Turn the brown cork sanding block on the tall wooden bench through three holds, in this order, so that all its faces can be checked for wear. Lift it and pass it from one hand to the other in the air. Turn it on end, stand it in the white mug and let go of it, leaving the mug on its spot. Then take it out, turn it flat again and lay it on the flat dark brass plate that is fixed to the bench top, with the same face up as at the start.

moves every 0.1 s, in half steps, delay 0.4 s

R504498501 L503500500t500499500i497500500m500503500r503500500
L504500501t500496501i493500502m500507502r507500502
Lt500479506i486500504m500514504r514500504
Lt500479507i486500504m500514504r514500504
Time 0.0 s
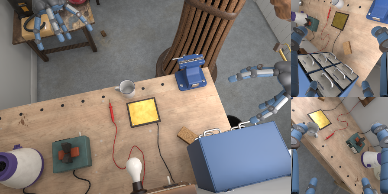C569 R411665384531568434408503460196t500390679i609500679m500609679r391500679e468657486 L592668316434574492513522597195t500610679i610500679m500390679r390500679e557559350

Lt500479505i486500503m500514503r514500503
Lt500476503i486500503m500514503r514500503
Lt500472500i486500502m500514502r514500502
Lt500472499i486500502m500514502r514500502
Lt500473496i486500501m500514501r514500501
Lt500474494i486500501m500514501r514500501
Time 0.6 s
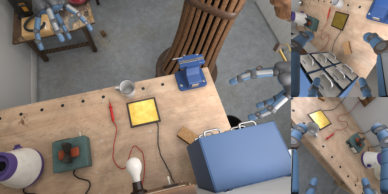C569 R411665384531568434408503460196t500390679i609500679m500609679r391500679e468657486 L593668316434574492513522597163t500588685i594500683m500406683r406500683e557559350

Lt500474492i489500500m500514500r511500500
Lt500475490i492500500m500514500r508500500
Lt500478489i495500499m500514499r505500499
Lt500481491i496500499m500514499r504500499
Lt500484492m500514498
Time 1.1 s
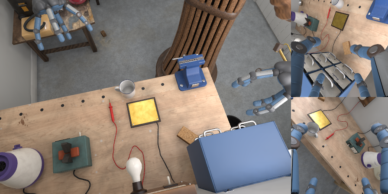C569 R411665384531568434408503460196t500390679i609500679m500609679r391500679e468657486 L593668316434574492513522597100t500546683i574500685m500426685r426500685e557559350

Lt500486494i497500499m500513498r503500499
L506498503t500487493i497500499m500513497r503500499
Lt500487493i497500499m500513497r503500499
Lt500485488i497500498m500513496r503500498
Lt500484482i497500498m500513495r503500498
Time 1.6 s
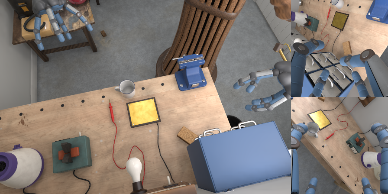C569 R411665384531568434408503460196t500390679i609500679m500609679r391500679e468657486 L593668316434574492513522597045t500512669i564500685m500447684r436500685e557559350

Lt500485484i497500498m500513495r503500498
Lt500487485i496500498m500512495r504500498
L500500503503498497500t500488485i495500498m500512494r505500498
L497500503504496493500t500488484m500512494r505500498
R501498501 L491502503509492486500t500490485i496500498m500511493
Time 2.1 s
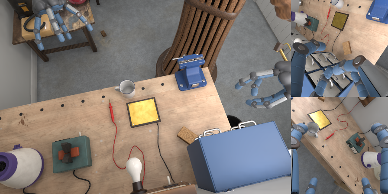C569 R411665384531568434408503460196t500390679i609500679m500609679r391500679e468657486 L593667317434574492513522597003t500489653i559500682m500466679r441500682e557559350

L487504504513488482500t500494489m500511493r502500499
L483504505514486478500t500497493m500511493
L482508507517486475500t500499495m500510492
L480512505517484472500m500510492e448486559
L479514504514482472500m500510492
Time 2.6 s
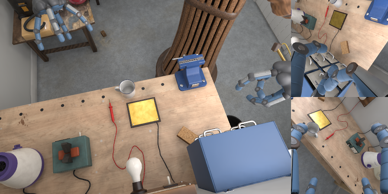C569 R411665384531568434408503460196t500390679i609500679m500609679r391500679e468657486 L592668317438578493511517598000t500469629i554500680m500484671r447500680e554558353

L477516503513482470500m500509492
L477522503510482470500t500500501m500509491
L473526501507480470500t500499502m500509492
L472530500507480470500m500508493
L467534498505480470500
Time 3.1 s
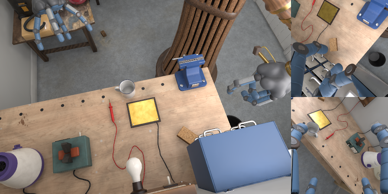C569 R410665384531568434408503460196t500390679i609500679m500609679r391500679e468657486 L587671318459591498498501600000t500466620i552500679m500498660r448500679e541554367

L465540495502480470500m500508494e467532563
L460544494499478470500
L459550492496478473500
L458556491492478474500m500507494
L456562490489476474500m500507494e485568554
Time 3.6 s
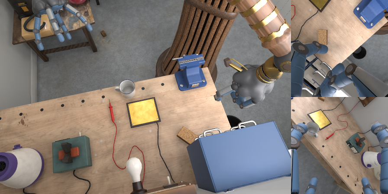C569 R410665384531568434408503460196t500390679i609500679m500609679r391500679e468657486 L580679318486599501479496598000t500466618i552500679m500502655r448500679e529559385

L452568488485476476500e491574551
L451572487482476479500
L451576484479476481500
L451578481478478483500
L449580480476478487500e521600530
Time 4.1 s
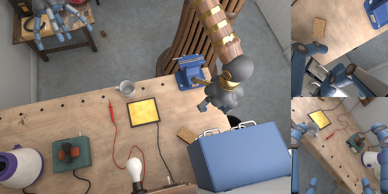C569 R410665384531568434408503460196t500390679i609500679m500609679r391500679e468657486 L568694315512599497459507591000t500466618i552500679m500503654r448500679e523573401

L449582480473478490500e528598520
L449584480472478491500e537600512
L451580478472480494500e545600500
L458574480475482497500e548588489
L466562483476484498500e545572478
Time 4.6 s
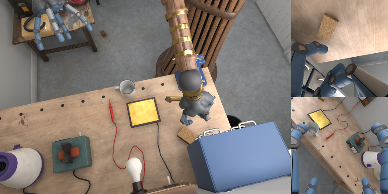C569 R410665384531568434408503460196t500390679i609500679m500609679r391500679e468657486 L554715310532593484444532577000t500466618i552500679m500503654r448500679e525598412

L477544488483490500500
L487526493490494501500
L497510497
hold
L504498501499500501500
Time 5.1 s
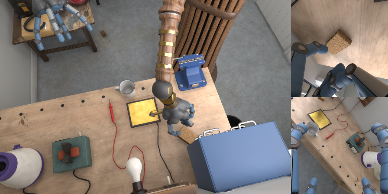C569 R411665384531568434408503460196t500390679i609500679m500609679r391500679e468657486 L541735304543585470435552555000t500466618i552500679m500503654r448500679e536622412

hold
hold
hold
hold
L506504497
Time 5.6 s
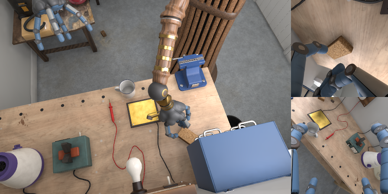C569 R411665384531568434408503460196t500390679i609500679m500609679r391500679e468657486 L539739303544584467433555551000t500466618i552500679m500503654r448500679e539625411

L507514496
L511528492
L516540487
L519546485
L519546485
L516536487
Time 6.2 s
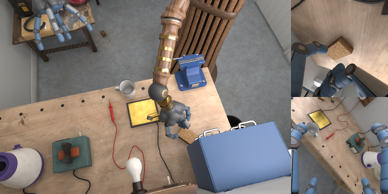C569 R410665384531568434408503460196t500390679i609500679m500609679r391500679e468657486 L540740302544584467433555550000t500466618i552500679m500504654r448500679e540626409

L514526492
L510514496
L508508500
Le506496483
hold
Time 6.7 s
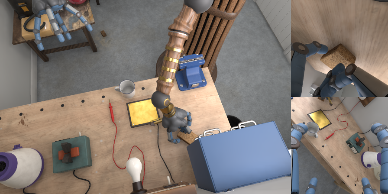C569 R411665384531568434408503460196t500390679i609500679m500609679r391500679e468657486 L543752298544584467433555550000t500466618i552500679m500504654r448500679e549633399

Lt500500503
hold
Lt500500504i494500502r507500501
Lm500507494r505500501
Lr505500501
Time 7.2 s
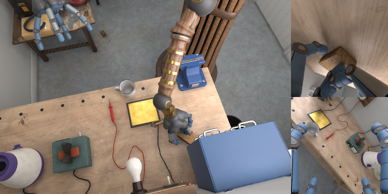C569 R410665384531568434408503460196t500390679i609500679m500609679r391500679e468657486 L544755297544584467433555550000t500466618i552500679m500504654r448500679e550634397

Li495500501r505500501
Li494500501m500507495r505500501
Lt500500502r506500501
Lt500500501i494500501r506500501
Li494500501r506500501
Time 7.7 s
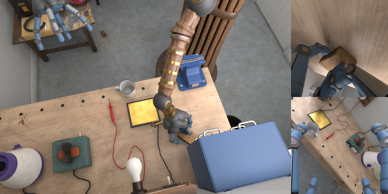C569 R411665384531568434408503460196t500390679i609500679m500609679r391500679e468657486 L544755297544584467433555550000t500466618i547500681m500504653r453500680e550634397

Lt500499502i494500501m500507494r506500501
Lt500499503i494500501r506500501
Lt500499504
Li494500500r506500500
Li494501501r506501501
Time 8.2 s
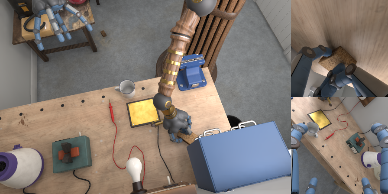C569 R410665384531568434408503460196t500390679i609500679m500609679r391500679e468657486 L544755297544584467433555550000t500467618i539500683m500505653r460500682e550634397

Rt500497498i500500499m500500499r500500499
Rt500513504i486500504m500486504r514500504 Lt500500501
Rt500521507 Li491502498r508502499
Rt500521507i486500504m500486504r514500504
Rt500521505i486500503m500486503r514500503
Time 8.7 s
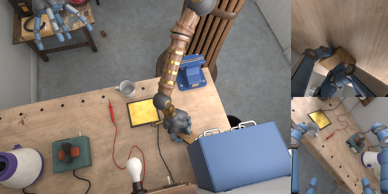C569 R410665384531568434408503460196t500390679i609500679m500609679r391500679e468657486 L544754297544584467433555550000t500467618i539500686m500505653r461500685e550634397

Rt500526502i486500503m500486503r514500503
Rt500528500i486500502m500486502r514500502
Rt500528498i486500502m500486502r514500502
Rt500527495i486500501m500486501r514500501
Rt500526493i489500500m500486500r511500500
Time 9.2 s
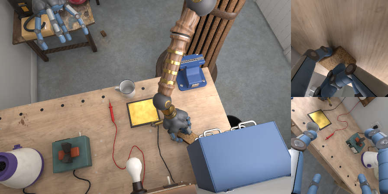C569 R411665384531568434408503460155t500416686i591500684m500591684r409500684e468657486 L544754297544584467433555550000t500467617i538500686m500506652r461500686e550634397

Rt500526491i492500499m500486500r508500499
Rt500525489i494500499m500486499r506500499
Rt500521490i494500499m500486499r506500499
Rt500518491i494500499m500486498r506500499
Rt500515493i495500499m500486498r505500499
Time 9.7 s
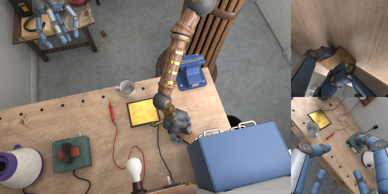C569 R410665384531568434408503460090t500461681i571500686m500570686r429500686e468657486 L544754297544584467433555550000t500468617i538500686m500506652r461500686e550634397

R506496500t500514493i496500498m500487497r504500498
R507494501t500513493i496500499m500487497r504500499
R507496501t500513492i496500498m500487496r504500498
Rt500515487i496500498m500487496r504500498
Rt500515485i496500498m500487495r504500498
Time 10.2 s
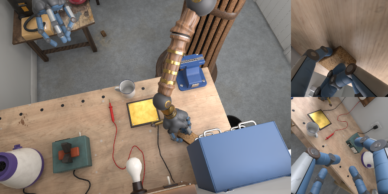C569 R411665384531568434408503460038t500492667i563500684m500550684r437500684e468657486 L544754297544584467433555550000t500467617i538500686m500506652r461500686e550634397

Rt500515486i496500498m500488495r504500498
R504498499499498501500t500513486i496500498m500488495r504500498 L506498500
R509500497499496504500t500512485i496500498m500488494r504500498 L506490500
R514502492499492507500t500512484m500488494 L504478501501502501500
R523504486496488510500t500509486m500489493 L501464501503506503500
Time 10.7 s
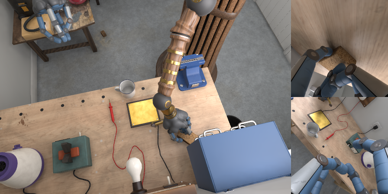C569 R411665384531568434408503460000t500515650i557500681m500530678r443500681e468657486 L544754297544584467433555550000t500467617i538500686m500506652r461500686e550634397

R528508483493482513500t500505490m500489493 L499454504504510501500
R533510482493478515500t500502494m500489493 L499454507508518500500
R534510478491476517500t500501495m500490492 L496460510513526502500e467462518
R537510475491476517500m500490492 L496468510514530503500e467460512
R538512474491476517500m500490492 L493474510514534503500e472462508
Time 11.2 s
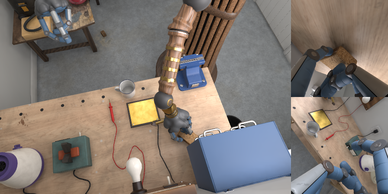C569 R414666381532568435412497453000t500533628i553500679m500513669r447500679e469658485 L544749297542585467434553553000t500467617i538502686m500506652r460502687e547631401

R540512475491476517500t500501499m500491492 L496476510513536502500e474462505
R538512476491476517500m500491492 L493474510513536502500
R537512478490476518500m500491492 L491476511513536502500
R537514478490474518500 L493478510511536503500
R538514476490474515500 L494478511511536503500
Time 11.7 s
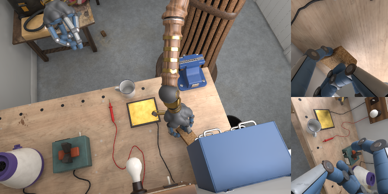C569 R423670375536569437426480435000t500533622i553500679m500503660r447500679e471659484 L542741300531589467451544575000t500467617i538502686m500506652r460502687e537621408

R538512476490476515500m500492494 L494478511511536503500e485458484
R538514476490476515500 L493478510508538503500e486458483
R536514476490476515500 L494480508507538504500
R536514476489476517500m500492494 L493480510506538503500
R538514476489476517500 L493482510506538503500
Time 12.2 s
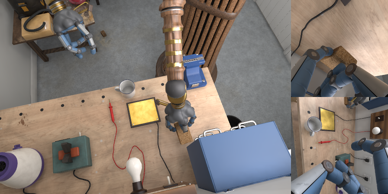C569 R433674368540569440448463423000t500534620i553500679m500500657r447500679e473660482 L538735302518593469479535591000t500467617i538502686m500506652r460502687e530609409

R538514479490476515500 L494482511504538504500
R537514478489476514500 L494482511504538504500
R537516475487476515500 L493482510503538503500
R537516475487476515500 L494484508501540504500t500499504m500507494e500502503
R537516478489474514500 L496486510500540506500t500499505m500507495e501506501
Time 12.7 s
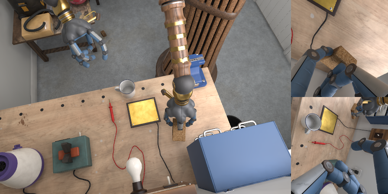C569 R442678362543570443474449418000t500534620i553500679m500500656r447500679e475660480 L535730305504596471511529595000t500467617i538502686m500506652r460502687e526599408

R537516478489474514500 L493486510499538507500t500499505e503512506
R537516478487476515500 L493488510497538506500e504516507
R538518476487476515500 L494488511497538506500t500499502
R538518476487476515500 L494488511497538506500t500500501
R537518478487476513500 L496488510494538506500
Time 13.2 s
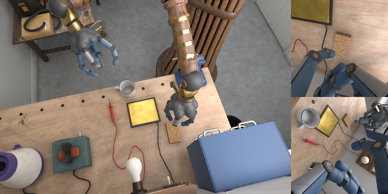C569 R451683355547569446501438421000t500534620i553500679m500499656r447500679e476660477 L532726307489596473544529585000t500467617i530502684m500506652r468502685e525598411

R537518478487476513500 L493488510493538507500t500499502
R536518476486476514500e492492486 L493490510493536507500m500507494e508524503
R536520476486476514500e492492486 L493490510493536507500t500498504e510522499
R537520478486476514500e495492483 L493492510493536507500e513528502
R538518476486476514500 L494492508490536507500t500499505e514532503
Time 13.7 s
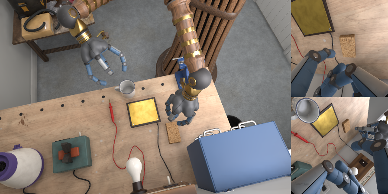C569 R461689349551569449527431433000t500534620i553500679m500499656r447500679e477660474 L529723310475594476569535563000t500468617i530502684m500507652r468502685e526603415

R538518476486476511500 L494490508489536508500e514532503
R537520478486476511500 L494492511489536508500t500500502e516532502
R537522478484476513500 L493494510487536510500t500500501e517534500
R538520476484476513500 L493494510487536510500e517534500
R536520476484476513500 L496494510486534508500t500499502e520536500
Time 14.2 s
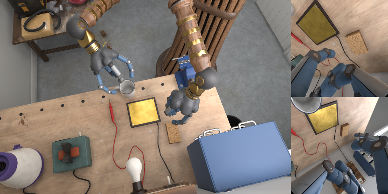C569 R470694342554569452550428452000t500534619i553500679m500499656r447500679e476658471 L525720312462590479584543533000t500467618i530502684m500506653r468502685e529610418

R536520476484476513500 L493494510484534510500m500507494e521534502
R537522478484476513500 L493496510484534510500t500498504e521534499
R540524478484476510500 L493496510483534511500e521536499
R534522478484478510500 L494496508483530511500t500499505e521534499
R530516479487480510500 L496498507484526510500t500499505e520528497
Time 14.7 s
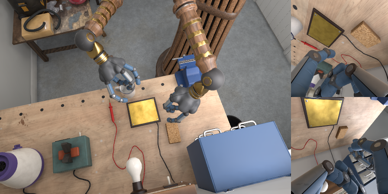C569 R479701335557569455566429476000t500534620i553500679m500499656r447500679e476657466 L522718315450585483586551498000t500467617i530502684m500507652r468502685e533619421

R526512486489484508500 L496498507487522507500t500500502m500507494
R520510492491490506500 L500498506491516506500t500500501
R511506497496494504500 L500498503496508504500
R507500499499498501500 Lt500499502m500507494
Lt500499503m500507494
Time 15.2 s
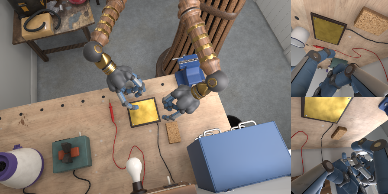C569 R488707329560568458575434500000t500534620i553500679m500499656r447500679e476654460 L519718317439578487577555467000t500467617i530502684m500506653r468502685e538628423

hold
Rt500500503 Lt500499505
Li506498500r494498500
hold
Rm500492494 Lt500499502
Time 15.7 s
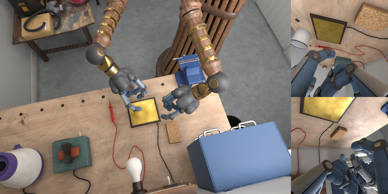C569 R490708328560568459576436505000t500534619i553500679m500499656r447500679e477654458 L519717318436576488574555461000t500467617i530502684m500507652r468502685e540630423

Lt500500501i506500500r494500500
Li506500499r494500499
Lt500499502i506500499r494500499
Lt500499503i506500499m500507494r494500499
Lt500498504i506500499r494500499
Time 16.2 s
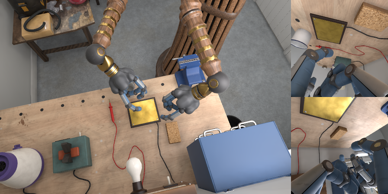C569 R490708328560568459576436505000t500534619i553500679m500499656r447500679e477654458 L519717318436576488574555461000t500467617i535500684m500506652r463500685e540630423

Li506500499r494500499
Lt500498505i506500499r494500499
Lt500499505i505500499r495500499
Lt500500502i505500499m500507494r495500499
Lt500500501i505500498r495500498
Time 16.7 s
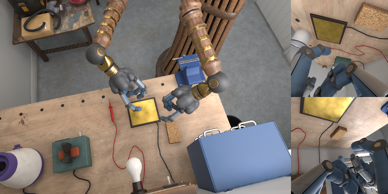C569 R490708328560568459576436505000t500533620i553500679m500498655r447500679e477654458 L519717318436576488574555461000t500467617i544500682m500507652r455500683e540630423

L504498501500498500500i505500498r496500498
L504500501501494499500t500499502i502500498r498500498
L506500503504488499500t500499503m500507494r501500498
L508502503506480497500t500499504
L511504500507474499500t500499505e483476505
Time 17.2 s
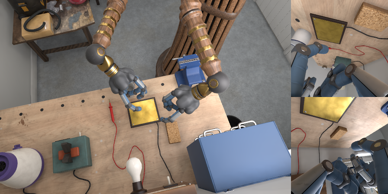C569 R490708328560568459576436505000t500534619i553500679m500498655r447500679e477654458 L519717318436576488574555461000t500467617i551500680m500507652r447500681e540630423

L511506500509468497500e479468504
L511508500510462496500t500499505e477466505
L511508500510462499500e477466508
L513510502510462499500t500499502e480468505
L511510500508462500500t500500501m500507494e482468504
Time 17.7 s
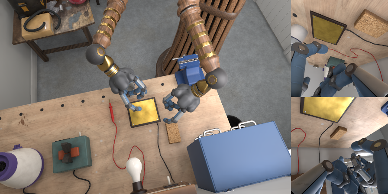C569 R490708328560568459576436505000t500534619i553500679m500498655r447500679e477654458 L520718318440578481580556477000t500467617i552500679m500507652r448500679e537627425

L511512500507462501500e482466501
L513514502506462500500t500499502
L511514500506460500500t500499503m500507494
L511514500506460503500t500499504
L514518500504462504500t500499505e487472490
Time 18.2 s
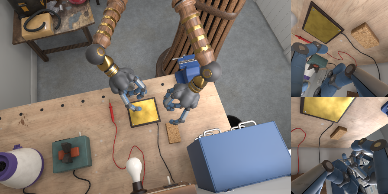C569 R490708328560568459576436505000t500534619i553500679m500498655r447500679e477654458 L523722317450580468582556512000t500467617i552500679m500506652r448500679e531618428

L514518500504462504500
L511520500504462504500
L510520502503462506500t500499502
L513522502501462507500t500500501m500507494e494484489
L513522502500462508500e496488487
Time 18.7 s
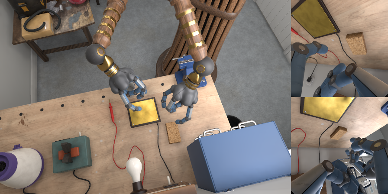C569 R490708328560568459576436505000t500534619i553500679m500498655r447500679e477654458 L526727316461581456570557543000t500467617i552500679m500507652r448500679e527610429

L511524500500462508500t500499502e500498489
L511526500498462510500t500499503m500507494e503504494
L511526500497464508500t500499504e504508493
L511522500497468508500t500499505
L510518502499476507500
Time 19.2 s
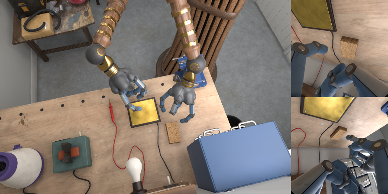C569 R490708328560568459576436505000t500534618i553500679m500498655r447500679e477654458 L529733316474580446546560566000t500467617i552500679m500507651r448500679e525606428

L507512501499484504500
L504506501499490504500t500499502
Lt500500501m500507494
hold
Rm500493494 Lt500499502
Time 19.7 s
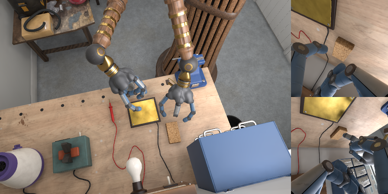C569 R490708328560568459576436505000t500534619i553500679m500498655r447500679e477654458 L532739315484577438521564574000t500467617i552500679m500506652r448500679e526608428

Lt500499503m500507494
Lt500498504
L503500500t500499505
L503506497t500499505
Rm500493495 L501512493t500499505
L500526486t500499502m500507494
L499538479t500500501
